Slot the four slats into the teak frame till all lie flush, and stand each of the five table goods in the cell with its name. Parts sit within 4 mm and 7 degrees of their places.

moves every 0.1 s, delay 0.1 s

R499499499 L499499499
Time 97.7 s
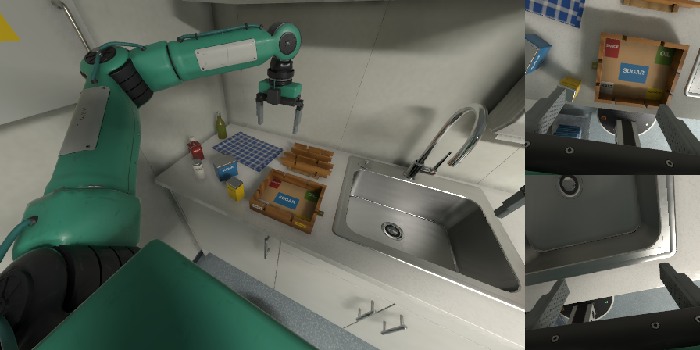C543 R654590300500600500587500450110e656548207 L512569376499600500587500452110e423528351

L499505499
L499514499
L499525499
L499534499
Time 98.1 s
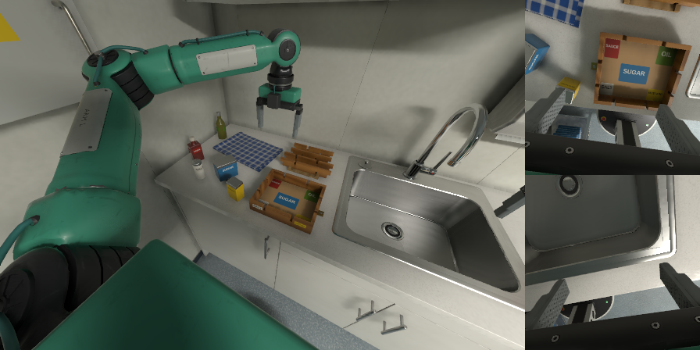C543 R654590300500600500587500450110e655548207 L512573376499600500587500452110e423530352

L498539499
L498538499e499514504
L499532499e500510503
L499524499
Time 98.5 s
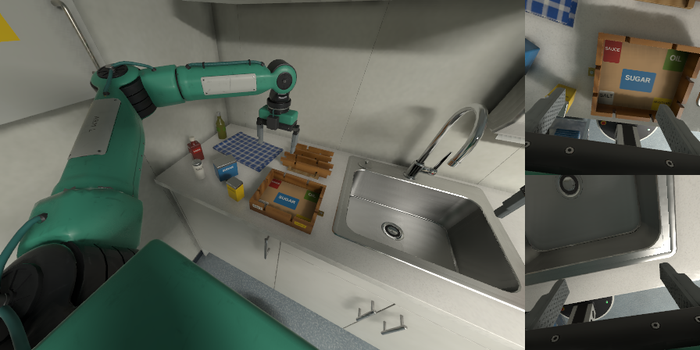C543 R654590300500600500587500450110e656548207 L512590376499600500588501452110e422536353

L499514499
L499505499
hold
hold
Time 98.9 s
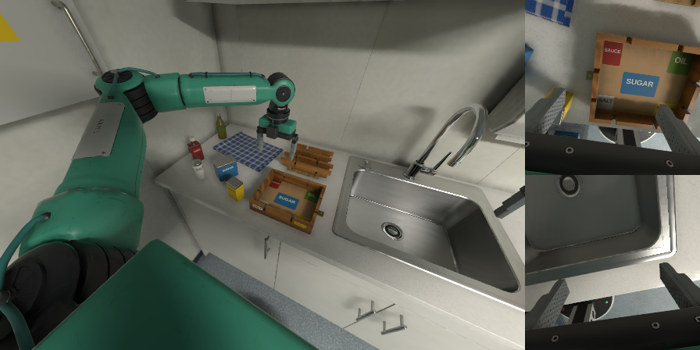C543 R654590300500600500587500450110e656548207 L512595376499600500588501452110e422539354

hold
hold
L499498499
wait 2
L498499499
B502498494
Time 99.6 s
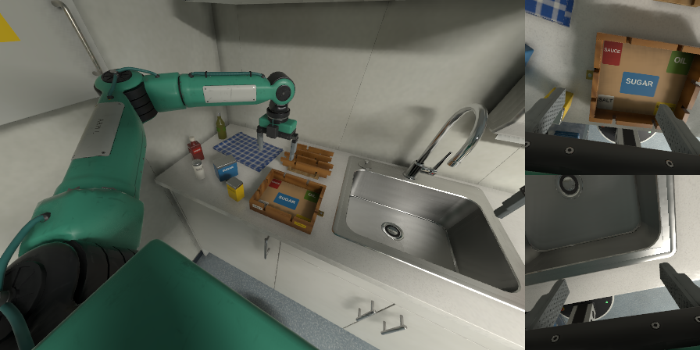C543 R654590300500600500587500450110e656548207 L512595376499600500588501452110e421539354

B507493481
B513487463
B518482448
B521479440
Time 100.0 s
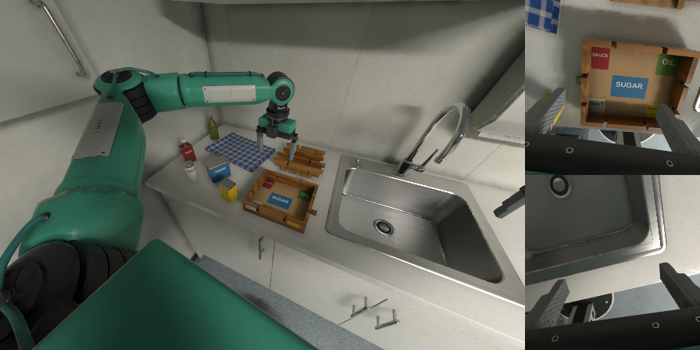C543 R654590300500600500587500450110e658548208 L512595376500600500588500452110e423539354

B522478439
B519481445
B514486457
B508491474
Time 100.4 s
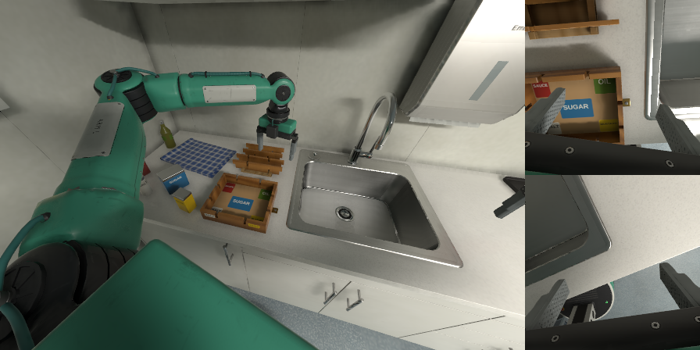C543 R653591299499600500587501450110e654548207 L511595376499600500588501452110e420538353

hold
hold
hold
hold
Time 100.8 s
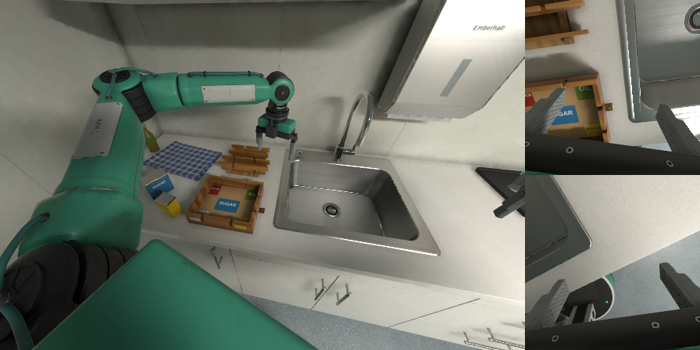C543 R653590300500600500587500450110e655548207 L511595376499600500588501452110e420539354

hold
hold
hold
hold
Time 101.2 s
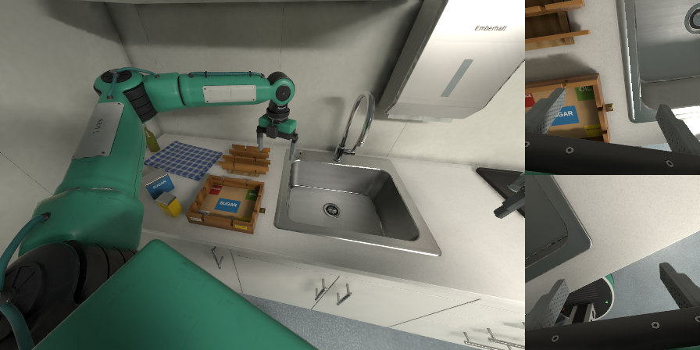C543 R654591300500600500587500450110e655548207 L511595376499600500587501452110e421539354

hold
hold
L492505508500508500500
L484512519500517500460
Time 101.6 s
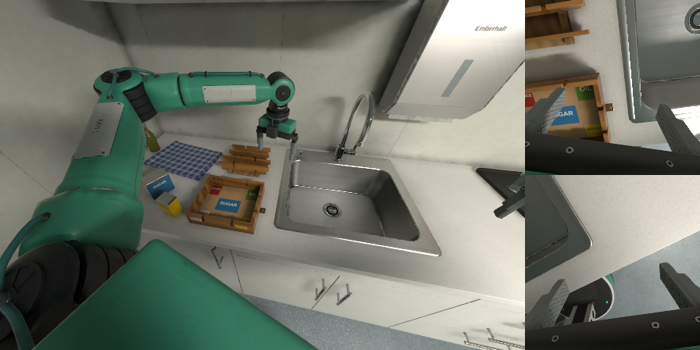C543 R654590300500600500587500450110e656548207 L511595376499600500588501452110e421539354

L475518529500526500460
L469521535501532500460
L467523539501535499460e486515498
L467524539500535500466e491513499
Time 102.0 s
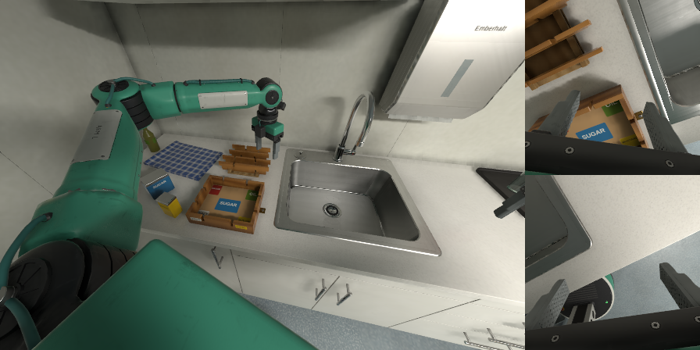C543 R654590300500600500587500450110e656548207 L502602387499600500565500424070e416545353

L468524538500535500500e494514500
L468524538501535500500e495514500
L468525537501535500500
L470525535501532500500
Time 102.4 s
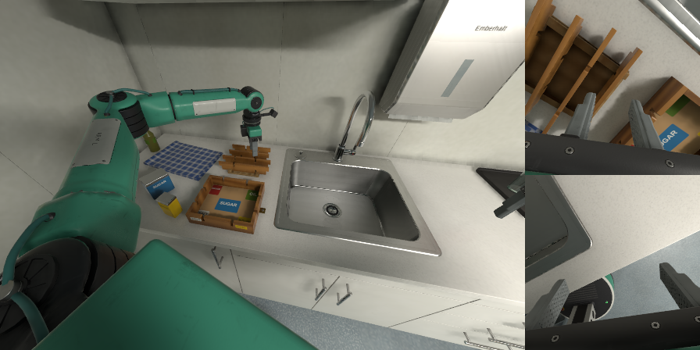C543 R654590300500600500587500450110e656548207 L489612404500600499519499402036e411550352

L478524525501524500500
L487520514501515500500
L495512506501507500500
hold
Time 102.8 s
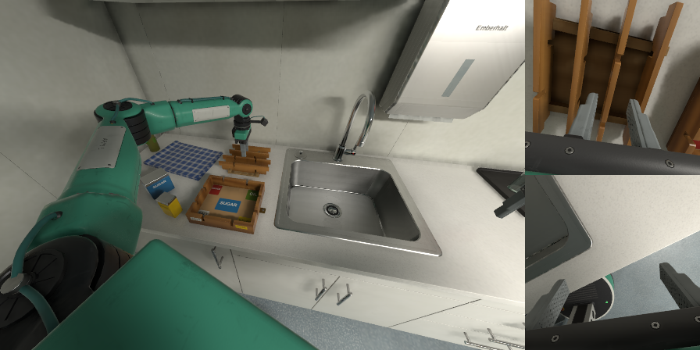C543 R654590300500600500587500450110e656548207 L479623415500600500483500401036e411556353

hold
hold
hold
hold
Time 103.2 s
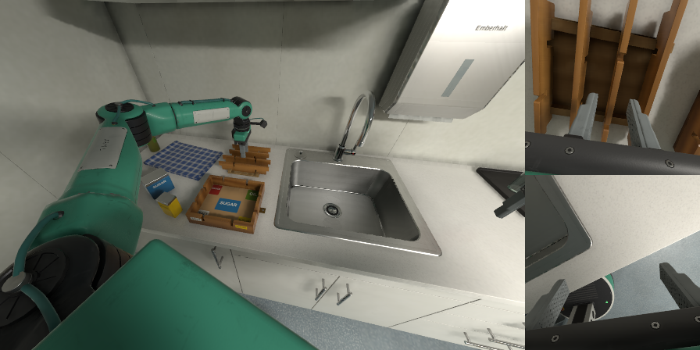C543 R654590300500600500587500450110e656548207 L479624416500600500482500402036e411556353

hold
L501499498
hold
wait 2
L498507500500501500500
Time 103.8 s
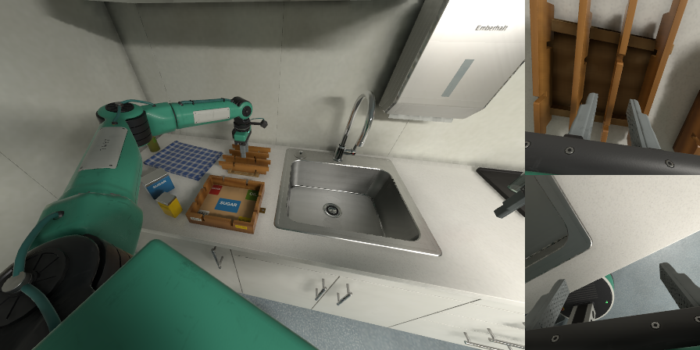C543 R654590300500600500587500450110e656548207 L479624416500600500482500402036e411556353

L498516501
L498521501e508507504
L499521500e507505503
L499516499
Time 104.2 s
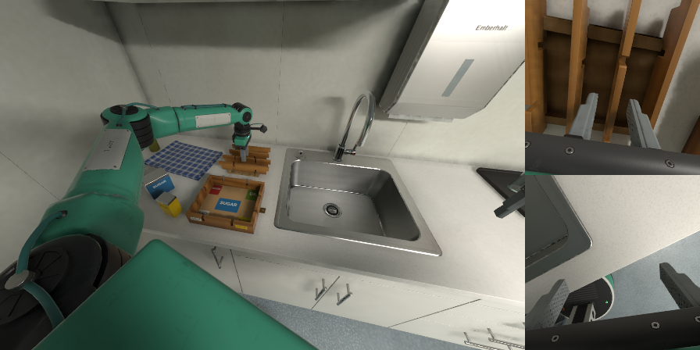C543 R654590300500600500587500450110e656547207 L479631417500600500481500402036e412558353

L499512498500500500464
L499507499
L500502499
hold
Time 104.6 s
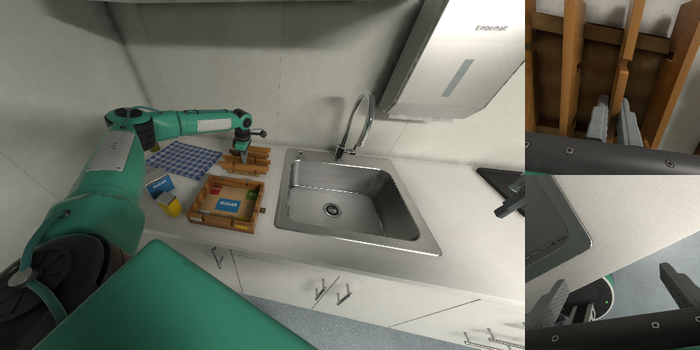C543 R654590300500600500587500450110e656548207 L479636417500600500481500402007e413560354

hold
hold
hold
hold
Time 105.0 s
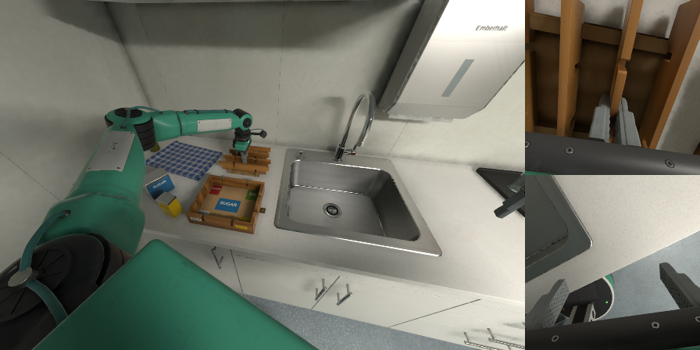C543 R654590300500600500587500450110e656548207 L479636416500600500481500402007e413560354

L500489499
L499479498
L498468492
L496464483
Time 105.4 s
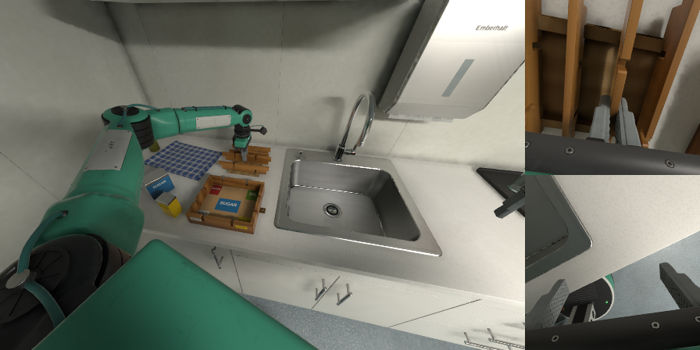C543 R654590300500600500587500450110e656548207 L479631416500600500481500402007e412559353

L494469469
L491480457e472492486
L489490450e470496484
L489494448e471497483
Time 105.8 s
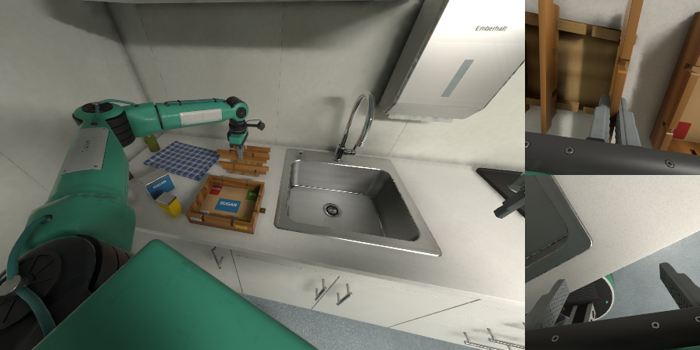C543 R654590300500600500587500450110e656548207 L476620402500600501481501402007e402555349

L489497447
L489496448
L489497448499501499500
L489496448
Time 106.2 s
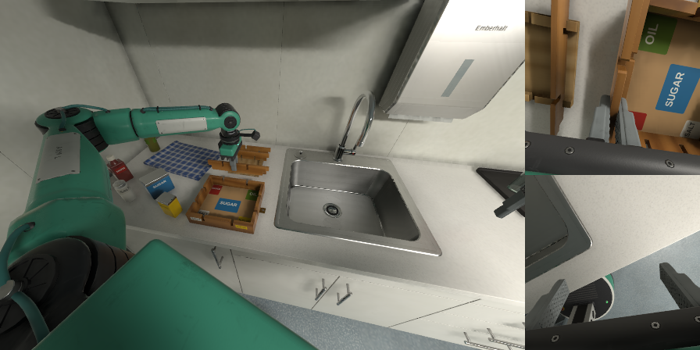C543 R654590300500600500587500450110e656548207 L471618380500600501481500402007e389554341

L489496447
L490497447
L490500449e482501483
L490503452
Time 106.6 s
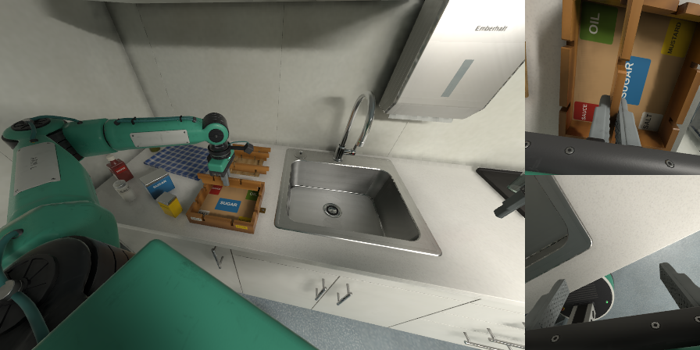C543 R654590300500600500587500450110e656548208 L467617358501600500480501402007e379557332

L492508464
L495512477
L498509489
hold
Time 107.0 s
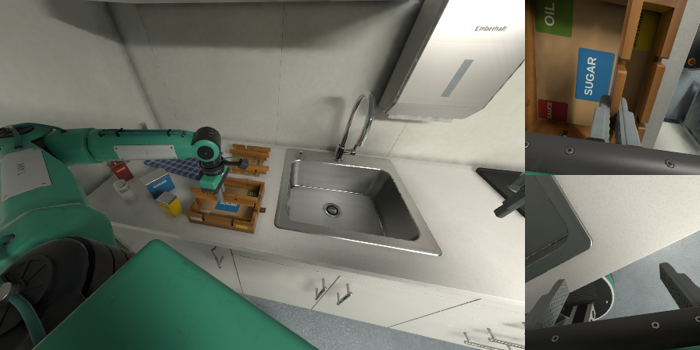C543 R654590300500600500587500450110e656548208 L465621345501600500480500402007e374558327

hold
hold
L499504499501499500500
L499510499
L499514499
